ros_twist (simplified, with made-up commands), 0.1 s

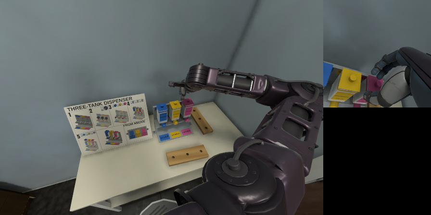R 408 -385 329, 12 2 -99, 73 -68 7, 29, tips 13 18 104, 20 60 105, 5 60 105, -8 34 55, -18 33 50. Base. Head -36 45. Camera 115 -51 686, 57 -41 -71, -59 -81 0

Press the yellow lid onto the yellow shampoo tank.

twist: {linear: {x: -0.045, y: 0.018, z: 0.017}, angular: {x: -0.01, y: 0.13, z: 0.03}}
gripper: {position: 0.029}
thumb: {thumb_x: 0.000, thumb_y: 0.000, thumb_z: 0.000}
index: {index_x: 0.000, index_y: 0.000, index_z: 0.000}
middle: {middle_x: 0.000, middle_y: 0.000, middle_z: 0.000}
ring: {ring_x: 0.000, ring_y: 0.000, ring_z: 0.000}
little: {little_x: 0.000, little_y: 0.000, little_z: 0.000}
cmd_vel: {linear: {x: 0.000, y: 0.000}, angular: {z: 0.00}}
head: {pan: 0.00, tilt: 0.00}
